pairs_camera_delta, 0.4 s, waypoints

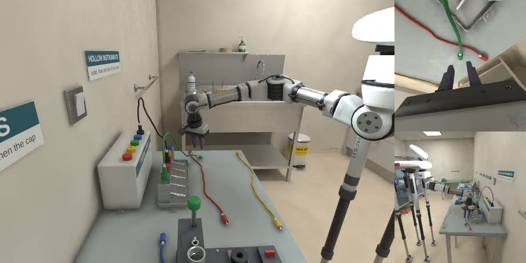R 6 68 1039, 13 82 55, -86 -18 47, 29. Base. Camera 1325, 1 -94 -35

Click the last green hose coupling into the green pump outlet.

position x=+4 y=+50 z=+32 rotation rx=-2.7 ry=+7.9 rz=+5.4 | base forward=+0 left=+0 turn_left=+0.0
